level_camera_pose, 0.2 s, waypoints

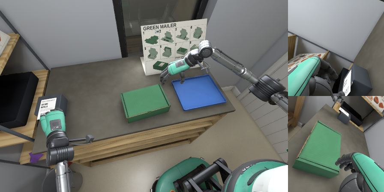R 156 546 447, 0 100 0, -100 0 -4, 87, tips 15 -4 125, 21 98 125, 4 98 125, -12 98 122, -27 95 107. L -385 546 241, -61 69 39, 11 56 -82, 19, tips 15 -23 124, 15 -70 125, 7 -43 74, -9 -40 66, -21 -39 60. Base. Camera 679, 1 84 55, 100 -1 0
R539636362500600500400500496087t500500500i500500500m500500500r500500500l500500500 L404636310439569539511556418019t500500500i500500500m500500500r500500500l500500500 B500500500

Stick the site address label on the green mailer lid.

Rt500500499l499503498 L387637310428561533520564425019m500500499r500500499
